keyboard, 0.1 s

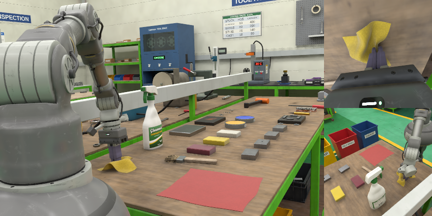R -181 349 1102, 8 100 -5, -86 9 51, 5. Camera 1213, -1 14 99, 100 5 0

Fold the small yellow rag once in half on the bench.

> d2 r13 s1 j1 z2
